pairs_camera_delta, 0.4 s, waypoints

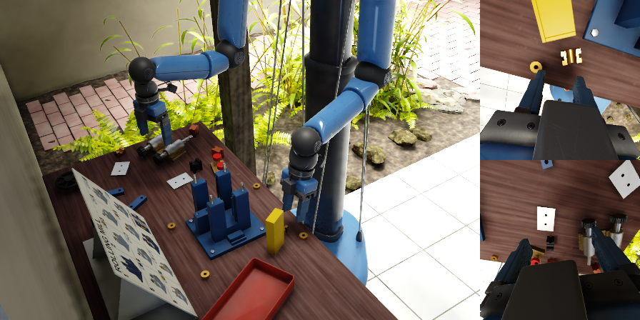R -262 -76 1469, 7 80 60, -79 -32 52, 94. L 151 145 1319, -8 86 50, -58 -45 68, 46. Base. Camera 1778, -7 -80 -60

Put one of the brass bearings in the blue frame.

R: position x=+0 y=+0 z=+0 | L: position x=-28 y=+5 z=+14 rotation rx=-4.2 ry=-17.6 rz=-9.0 | base forward=+0 left=+0 turn_left=+0.0
